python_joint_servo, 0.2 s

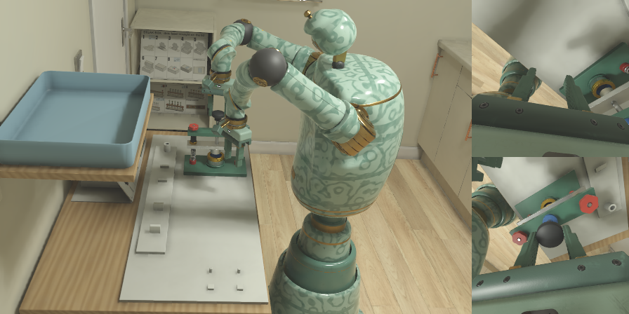R joints 112 33 -93 112 -111 111 -32, 409 -110 225, 0 -1 -100, 97 -26 0, 42. L joints 136 10 -130 119 134 -56 131, 361 53 143, 0 0 -100, 54 -84 0, 48. Torso joints 348. Base. Camera 474 1469 964, -7 -86 -50, -100 5 7
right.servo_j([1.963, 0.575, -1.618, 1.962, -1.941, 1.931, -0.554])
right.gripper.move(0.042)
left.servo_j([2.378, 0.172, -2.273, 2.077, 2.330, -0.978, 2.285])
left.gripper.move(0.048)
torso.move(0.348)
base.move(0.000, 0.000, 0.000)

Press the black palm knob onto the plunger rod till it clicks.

right.servo_j([1.973, 0.575, -1.615, 1.959, -1.933, 1.940, -0.561])
right.gripper.move(0.033)
left.servo_j([2.381, 0.173, -2.272, 2.080, 2.331, -0.979, 2.286])
